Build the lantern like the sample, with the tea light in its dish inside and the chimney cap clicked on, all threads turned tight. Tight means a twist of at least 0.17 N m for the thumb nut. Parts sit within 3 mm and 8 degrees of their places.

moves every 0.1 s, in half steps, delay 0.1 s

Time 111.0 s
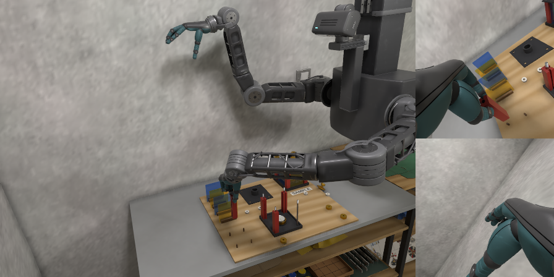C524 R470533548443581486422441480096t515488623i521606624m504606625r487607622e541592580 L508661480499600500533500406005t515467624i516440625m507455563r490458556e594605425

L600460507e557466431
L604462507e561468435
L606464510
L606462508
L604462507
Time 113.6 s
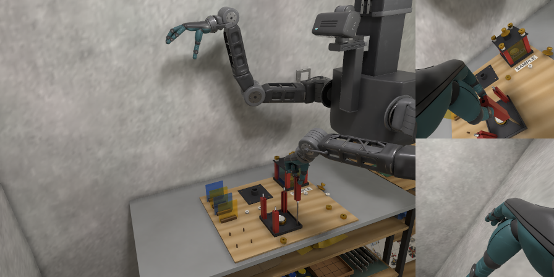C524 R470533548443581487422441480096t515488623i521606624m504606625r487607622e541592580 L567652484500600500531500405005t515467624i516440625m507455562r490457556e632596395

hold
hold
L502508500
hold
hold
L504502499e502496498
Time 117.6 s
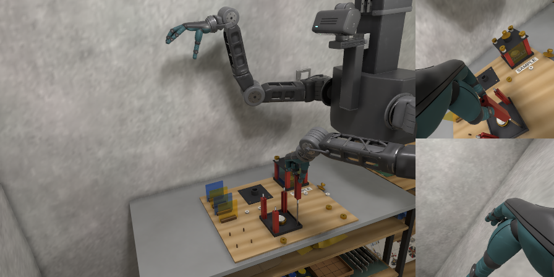C524 R470533548443581486422441480096t515488623i521606624m504606625r487607622e540592580 L567650485499600502530503405005t516467624i516440625m507455562r490457556e633596395

L500510500
L500514500500502500500
L500514500
L500512500
hold
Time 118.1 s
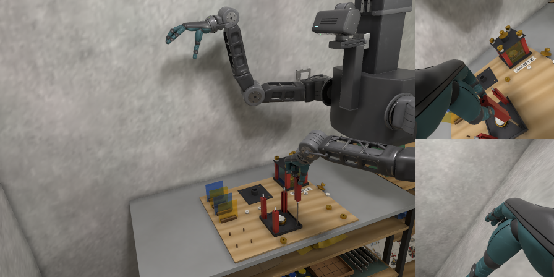C524 R470533548443581487422441480096t515488623i521606624m504606625r487607622e540592580 L567653485499600503528503404005t516467624i516440625m507455562r490457556e633597395

L500502500
hold
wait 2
L498506500
L498512500
L500516500
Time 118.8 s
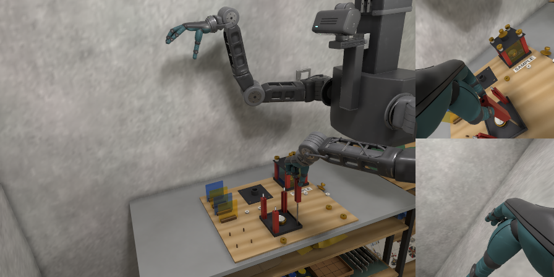C524 R470533548443581486422441480096t515488623i521606624m504606625r487607622e540592580 L567654485499600502528503404005t516467624i516440625m507455562r490457556e633598395

L502514500
hold
L500504500
hold
hold
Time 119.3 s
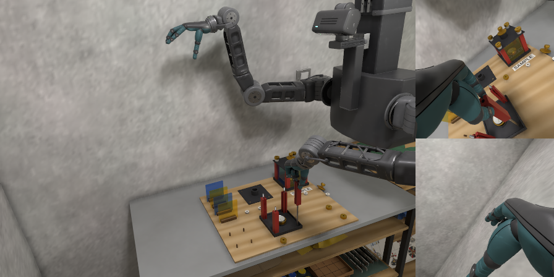C524 R470533548443581487422441480096t515488623i521606624m504606625r487607622e540592580 L567657485499600503528503404005t516467624i516440625m507455562r490457556e632599395

L500504500
L500510500
L500518500
L500528502e494502503
L500538502500500502500
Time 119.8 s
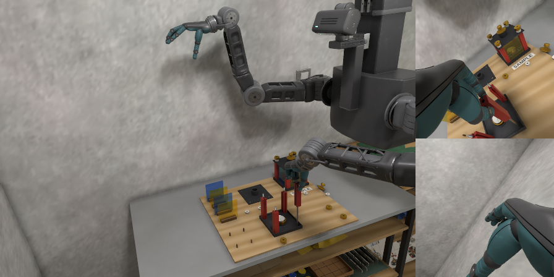C524 R470533548443581487422441480096t515488623i521606624m504606625r487607622e540592580 L567659484499600502528503404005t516467624i516440625m507455562r490457556e632600395

L500544500
L500552500
L500558500
L500558500
L500554502
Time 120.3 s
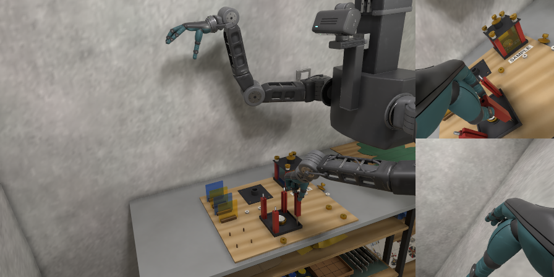C524 R470533548443581486422441480096t515488623i521606624m504606625r487607622e540592580 L567671484498600502528503404005t516467624i516440625m507455562r490457556e631604396

L500544502t501482494
L500534502
L500520502
L500510502
hold
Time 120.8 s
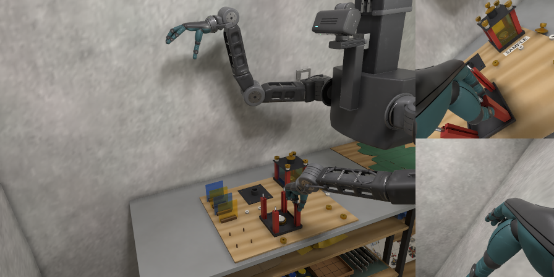C524 R470533548443581486422441480096t515488623i521606624m504606625r487607622e540592580 L567682485498600502528503404005t516468624i516440625m507455562r490457556e630609397

hold
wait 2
L498500502500498500500
L498502500e498494500
L500502502500498500500t501486496i502512496
L500502502t500495499i500504499
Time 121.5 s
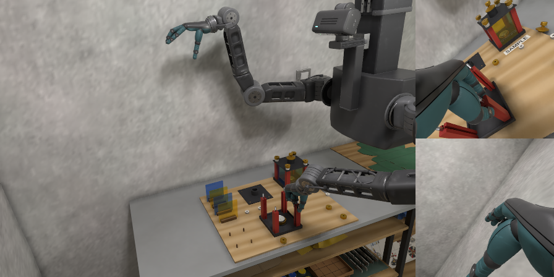C524 R470533548443581486422441480096t515488623i521606624m504606625r487607622e540592580 L567683484498600502529503404005t516468624i516440625m507455562r490457556e630608397

Lt500501500i500499500
Lt500503500i500497500
L500502500t500504500i500495500
Lt500508500i500490500m500501505r500502504
Li499492500m500501504r500503506
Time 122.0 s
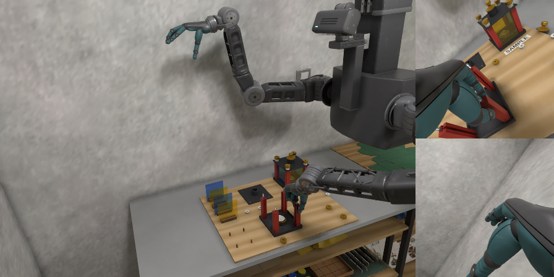C524 R470533548443581487422441480096t515488623i521606624m504606625r487607622e540592580 L567683485498600502529503404011t516472625i516436625m507455562r490457556e630608397

Lt499504500m500501509r500503507
Lm500501507r500501506
Lm500500506
hold
Lm500500502
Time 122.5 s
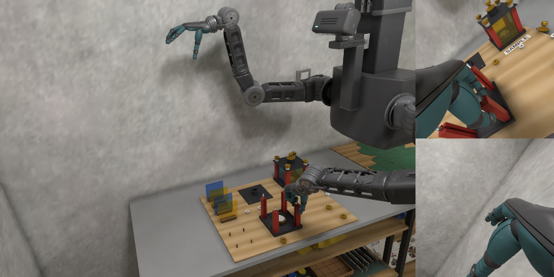C524 R470533548443581486422441480096t515488623i521606624m504606625r487607622e540592580 L567683485498600502529503404019t515477625i515429625m507457573r490460565e630608397

Lr500500501
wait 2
L500488500
L500474500
L500458500
L500448500
L500452500
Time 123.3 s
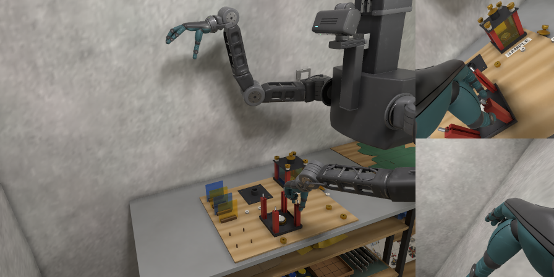C524 R470533548443581486422441480096t515488623i521606624m504606625r487607622e540592580 L567678485498600502529503404019t515477625i515429625m507457574r490460566e630606396

L500466500
L500482500
hold
hold
hold
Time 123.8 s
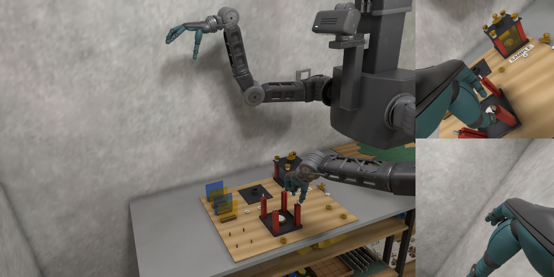C524 R470533548443581486422441480096t515488623i521606624m504606625r487607622e540592580 L567670485498600502529503404019t515477625i515429625m507457574r490460566e632604396

Lt500501500i500498501m499499501
Lt500508501i501490502m499500511
Lt500520502i503479502m498485535
Lt500529499i507472499m498463547
Lt500527497i506479498m499442538
Li506485497m502455518
Lm502473502
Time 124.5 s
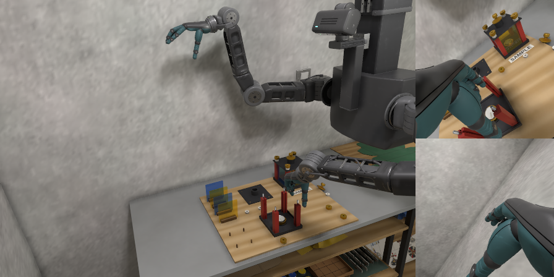C524 R470533548443581487422441480096t515488623i521606624m504606625r487607622e540592580 L567670485498600502529503404077t515504625i521401626m504424622r490460566e631604396

Lm502488499
hold
Lm500496500
hold
L500494500i500501500m499500500
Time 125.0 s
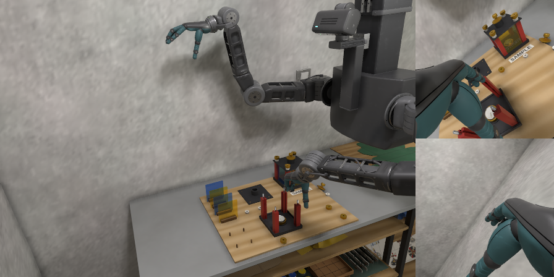C524 R470533548443581486422441480096t515488623i521606624m504606625r487607622e540592580 L567670485498600502529503404096t515512623i524394624m506394625r490460566e631604396

L500486500t500499500m500501500
L494476501t500496501i500502500m500503500
L488472502t500491503i500504502m500506501r500499498e489486505
L479474505t500497501i500503501m500504500r500499500e483484506
L471482508
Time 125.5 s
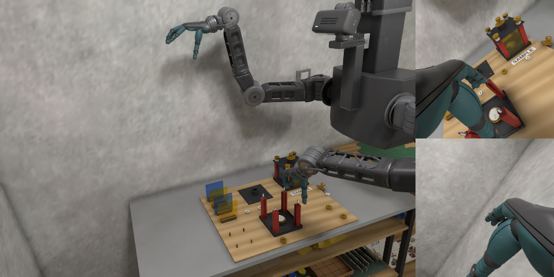C524 R470533548443581487422441480096t515488623i521606624m504606625r487607622e540592580 L565665485498600502529503404094t515507624i524397625m506398626r490460565e631602396

L462492511t500499500i500501500r500500501
L458502513t500492501i500504501m500502500r500500499
L456508512t500496500i500505500m500505500r500501500
L456510512500502500500t500499500i500501500m500502500
L456508512t500496500i500503500m500504500r500500499
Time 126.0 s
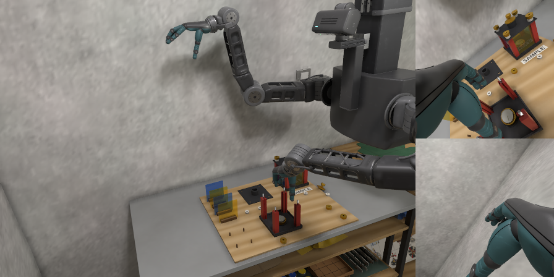C524 R470533548443581487422441480096t515488623i521606624m504606625r487607622e540592580 L555665488498600502529502404084t515501625i524403626m506402625r490460565e623602400

L456508512t500498499i500503499m500504500r500500501
L456508512498500500500m500505500
L456510512t500498499i500503499m500505500r500500501e464502526
L456510512t500495500i500506500m500505500e464502528
L456508510t500497500i500503500m500501500e468504526
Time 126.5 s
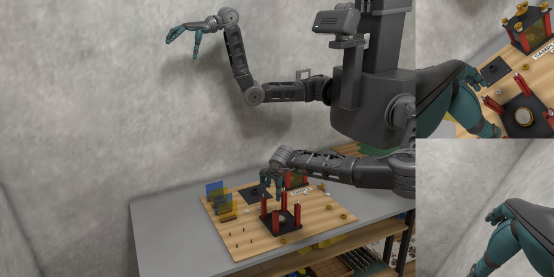C524 R470533548443581487422441480096t515488623i521606624m504606625r487607622e540592580 L543667491499600501528502404076t515498624i524407625m506408625r490460566e613604406

L456508510500502500500t500492501i500505501m500503500r500500499e468508528
L456508512t500498500i500502500m500501500r500500499
L456510512t500493500i500504500m500504500r500500499
L456508512t500498500i500504500m500505500r500500501
L456508512t500496500i500505500r500500501
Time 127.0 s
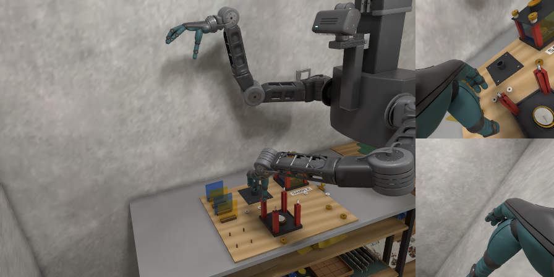C524 R470533548443581487422441480096t515488623i521606624m504606625r487607622e540592580 L531669494499600502527502404063t515491624i523414625m506412625r490460565e605606413

L456508512498500500500t500496500i500505500m500505500
L454510512i500505500m500505500
L454508512t500496500i500505500m500505500
L456508512t500496500i500505500m500505500
L456508512500502500500t500496500i500505500m501505500e475506541
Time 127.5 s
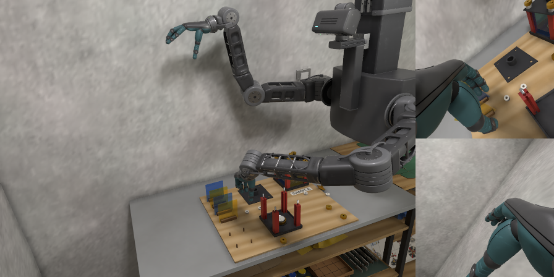C524 R470533548443581487422441480096t515488623i521606624m504606625r487607622e540592580 L520671497500600501527501404050t515486625i523421625m506420625r490460566e597609423

L456510512t500496500i500505500m501505500e474502543
L456508512t500496500i500504500m500505500
L456508510t500496500i500505500m500505500
L456508510t500496500m500505500
L458508511t500496500i500504500m500505500
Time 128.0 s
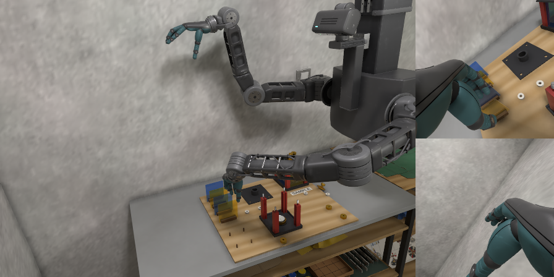C524 R470533548443581487422441480096t515488623i521606624m504606625r487607622e540592580 L508674500500600501526501403037t515480625i523428625m506428625r490460566e590611434

L464508512t500495500
L473506509498500500500t500495500i500503500m500503500
L481504506t500495499m500502499r500500499
L488502502t500499500i501500500m500501500r500500499
Li501500500r499500500
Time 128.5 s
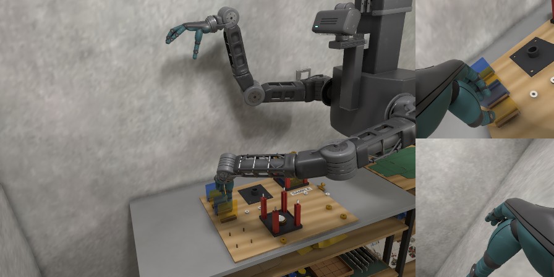C524 R470533548443581487422441480096t515488623i521606624m504606625r487607622e540592580 L501676502501600500526500403026t515473624i523433625m506433625r490460566e585613446

Lt500501500r500500501
hold
Li499500500
L500504500
L498512502500502500500
L498524504
L499534506500502502500
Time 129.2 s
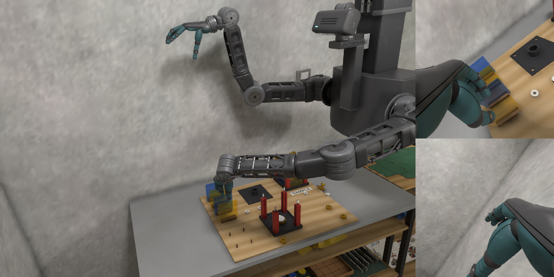C524 R470533548443581486422441480096t515488623i521606624m504606625r487607622e540592580 L500677502500600500526500403027t515474624i523432625m506433625r490460566e585613448

L499540504
L500536500
L500526500
L500516500
L500508500
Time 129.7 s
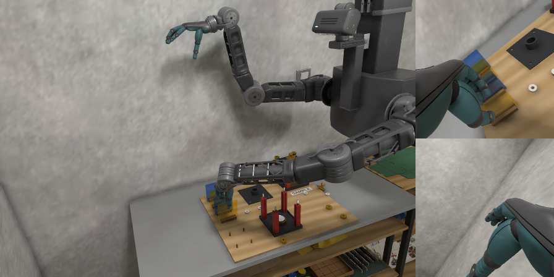C524 R470533548443581487422441480096t515488623i521606624m504606625r487607622e540592580 L500685502500600500525500403027t515474624i523432625m506433625r490460566e585618451

hold
hold
Lt500496500i500505500m500505500
hold
Lt500496500i500505500m500505500
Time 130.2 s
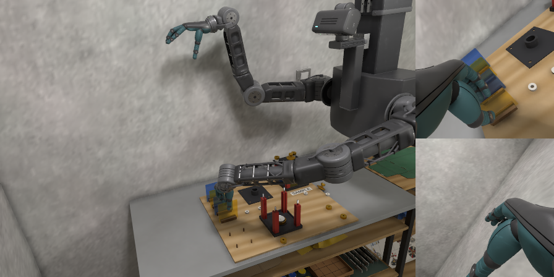C524 R470533548443581486422441480096t515488623i521606624m504606625r487607622e540592580 L500686502499600500525500403025t515473624i523433625m506434625r490460566e585619452

Lt500496500i500505500m500505500
Li500505500m500505500
Lt500497500i500505500m500505500
Lt500496500i500505500m500505500
Li500505500m500505500
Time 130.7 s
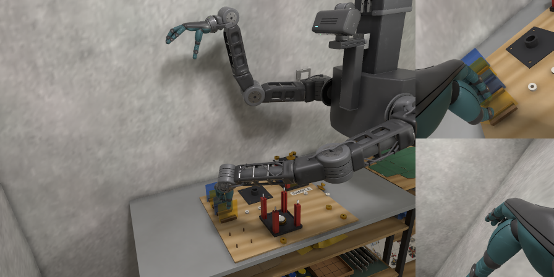C524 R470533548443581486422441480096t515488623i521606624m504606625r487607622e540592580 L500686502499600500525500403011t515468624i523441626m506442625r490460566e585619451

Lt500496500i500506500m500505500
Lt500496500i500505500m500505500
Lt500496500
Lt500498499i500503499m500501499
Lt500493497i499505498m499503498r500500498
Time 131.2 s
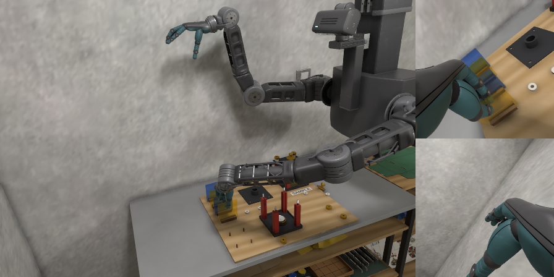C524 R470533548443581486422441480096t515488623i521606624m504606625r487607622e540592580 L500686502499600500525500403001t515464625i524447626m506449626r490460566e585618451

Lt501487495i498507497m499505497r500500497
Lt501486495m499505497
Lt501486495i498507497m500505497r500500497
Lr500500497
hold
Lr500500497
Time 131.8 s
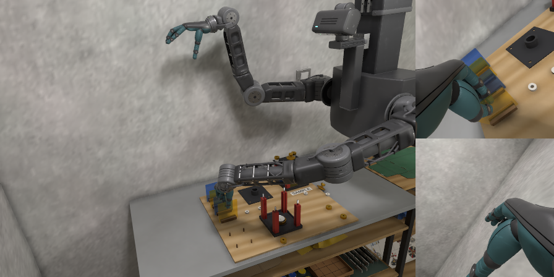C524 R470533548443581487422441480096t515488623i521606624m504606625r487607622e540592580 L500686502499600500525500403000t515462624i524448625m506449624r490460561e585619451

L500494500
L500484500r500499497
L498464500e495476489
L498444500
L498426500r500499498
L500412500
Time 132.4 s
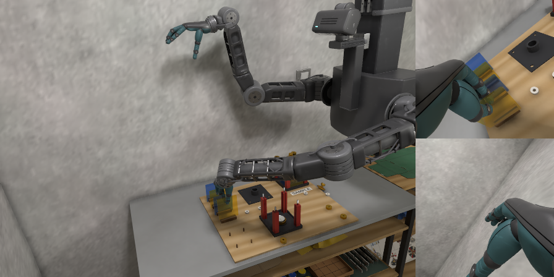C524 R470533548443581486422441480096t515488623i521606624m504606625r487607622e540592580 L500679503499600500525500403000t515462624i524449625m506449625r490459558e585614449

L506406499
L513410494e505448464
L528426487
L547444480
L566464472
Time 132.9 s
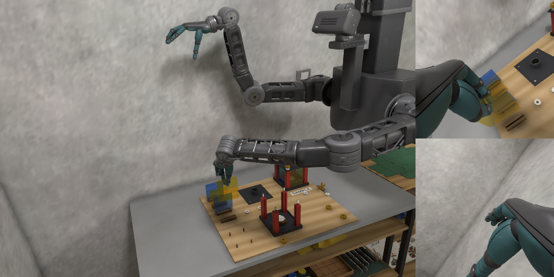C524 R470533548443581486422441480096t515488623i521606624m504606625r487607622e540592580 L502657501499600500525500403000t515462624i524449625m506449625r490458556e586603440

L581480464
L590490461
L596494460e563486415
L596494462
L596494460
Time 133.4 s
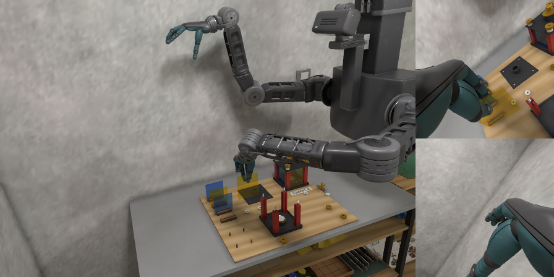C524 R470533548443581486422441480096t515488623i521606624m504606625r487607622e540592580 L524651493499600500525500403000t515462624i524449625m506449625r490458556e600599418

L594496462
L592496461
L583500466e567492452
L568504473
L549506480500500498500
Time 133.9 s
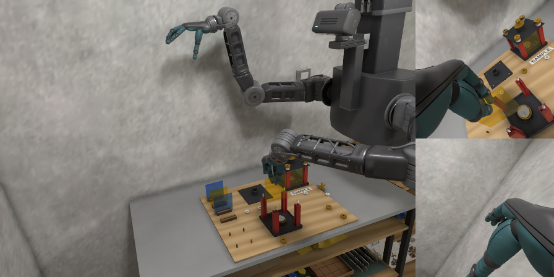C524 R470533548443581486422441480096t515488623i521606624m504606625r487607622e540592580 L548650483499600500525500403000t515462624i524449625m506449625r490458556e619597401

L530510488
L515508494
hold
hold
hold
